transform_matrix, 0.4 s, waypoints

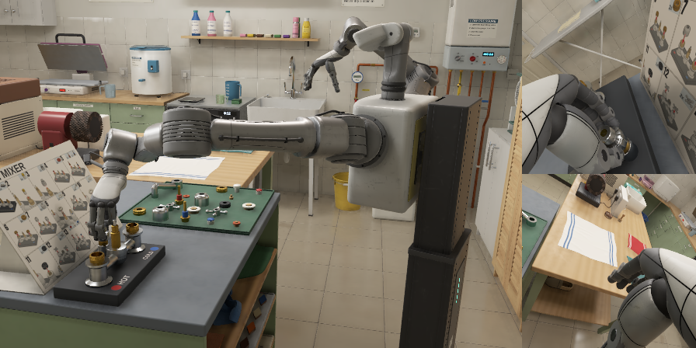R 445 -401 1238, 0 0 -100, 100 0 0, 104, tips 9 -10 133, 25 112 135, 7 113 135, -11 113 131. L 602 545 953, 1 4 -100, 50 -86 -3, 23, tips 16 -32 134, 26 -71 135, 7 -71 135, -11 -47 60. Base. Camera -352 1361 1464, 49 -82 -28, -86 -52 2
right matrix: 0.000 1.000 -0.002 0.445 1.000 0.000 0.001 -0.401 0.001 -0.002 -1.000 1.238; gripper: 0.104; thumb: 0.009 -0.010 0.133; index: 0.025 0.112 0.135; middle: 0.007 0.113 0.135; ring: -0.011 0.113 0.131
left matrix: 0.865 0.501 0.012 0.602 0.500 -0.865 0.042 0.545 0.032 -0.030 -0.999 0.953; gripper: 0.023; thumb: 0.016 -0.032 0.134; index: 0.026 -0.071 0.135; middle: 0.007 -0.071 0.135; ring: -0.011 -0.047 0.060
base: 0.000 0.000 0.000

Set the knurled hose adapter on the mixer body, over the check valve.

right matrix: 0.000 1.000 -0.001 0.446 1.000 0.000 0.001 -0.401 0.001 -0.001 -1.000 1.237
left matrix: 0.974 0.226 0.023 0.602 0.225 -0.974 0.037 0.545 0.031 -0.030 -0.999 0.952; gripper: 0.007; thumb: 0.015 -0.067 0.120; index: 0.024 -0.053 0.129; middle: 0.006 -0.054 0.128; ring: -0.011 -0.046 0.061
base: 0.000 0.000 0.001
